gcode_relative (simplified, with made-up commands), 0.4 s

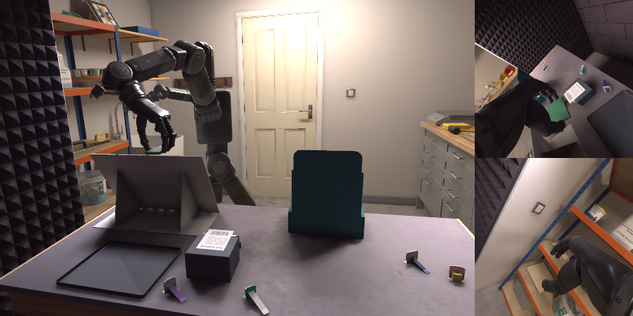R 426 -298 1204, 41 11 -91, 87 24 42, 57, tips 15 10 124, 24 83 126, 7 83 125, -10 40 67, -21 39 59. L 177 752 1229, -7 -3 -100, 87 -49 -5, 45, tips 15 -13 124, 24 -73 126, 6 -73 125, -10 -43 56, -22 -41 51. Base. Camera 66 1666 1414, -12 -96 -24, -99 13 -4

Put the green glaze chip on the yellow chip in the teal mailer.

T1 G91 G1 X-0.6 Y0.0 Z0.2 A0.0 B0.0 C0.0 S57.6
T2 G91 G1 X-0.6 Y0.0 Z0.1 A0.0 B0.0 C0.0 S30.4
M100 (base) -101.8 -32.6 13.0
